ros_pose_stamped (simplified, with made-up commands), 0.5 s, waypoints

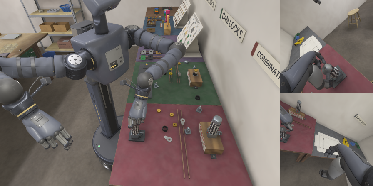R 330 -500 273, 0 0 -100, 100 10 0, 48, tips 15 15 124, 24 79 126, 6 79 125, -10 40 66, -21 39 59. L 403 -206 112, -8 -3 -100, -33 94 0, 21, tips 17 -21 107, 17 -70 108, 6 -45 63, -11 -43 56, -22 -41 51. Camera 754 -576 753, -47 58 -66, 80 60 -5
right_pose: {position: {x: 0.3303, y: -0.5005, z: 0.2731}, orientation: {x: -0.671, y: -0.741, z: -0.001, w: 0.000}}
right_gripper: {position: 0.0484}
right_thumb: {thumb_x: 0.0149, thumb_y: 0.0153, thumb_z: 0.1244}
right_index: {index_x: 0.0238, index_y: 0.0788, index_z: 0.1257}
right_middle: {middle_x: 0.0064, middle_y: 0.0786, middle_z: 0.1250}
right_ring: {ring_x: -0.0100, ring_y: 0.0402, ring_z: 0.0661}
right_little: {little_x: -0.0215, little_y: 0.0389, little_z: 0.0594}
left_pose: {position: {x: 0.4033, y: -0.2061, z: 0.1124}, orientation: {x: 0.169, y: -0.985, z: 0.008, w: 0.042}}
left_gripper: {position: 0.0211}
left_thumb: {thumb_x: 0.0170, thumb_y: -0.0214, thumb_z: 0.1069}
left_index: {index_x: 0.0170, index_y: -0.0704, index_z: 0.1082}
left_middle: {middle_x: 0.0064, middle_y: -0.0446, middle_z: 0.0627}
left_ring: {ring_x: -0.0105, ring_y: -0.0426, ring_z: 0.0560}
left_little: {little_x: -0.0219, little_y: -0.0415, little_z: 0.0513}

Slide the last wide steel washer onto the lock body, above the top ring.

right_pose: {position: {x: 0.3302, y: -0.5005, z: 0.2731}, orientation: {x: -0.672, y: -0.741, z: -0.001, w: 0.000}}
right_gripper: {position: 0.0487}
right_thumb: {thumb_x: 0.0149, thumb_y: 0.0151, thumb_z: 0.1244}
right_index: {index_x: 0.0238, index_y: 0.0790, index_z: 0.1257}
right_middle: {middle_x: 0.0064, middle_y: 0.0793, middle_z: 0.1250}
right_ring: {ring_x: -0.0101, ring_y: 0.0402, ring_z: 0.0656}
right_little: {little_x: -0.0212, little_y: 0.0389, little_z: 0.0594}
left_pose: {position: {x: 0.4025, y: -0.2058, z: 0.1254}, orientation: {x: 0.169, y: -0.985, z: 0.008, w: 0.042}}
left_gripper: {position: 0.0289}
left_thumb: {thumb_x: 0.0159, thumb_y: -0.0156, thumb_z: 0.1080}
left_index: {index_x: 0.0161, index_y: -0.0775, index_z: 0.1082}
left_middle: {middle_x: 0.0064, middle_y: -0.0446, middle_z: 0.0647}
left_ring: {ring_x: -0.0105, ring_y: -0.0416, ring_z: 0.0570}
left_little: {little_x: -0.0213, little_y: -0.0410, little_z: 0.0517}
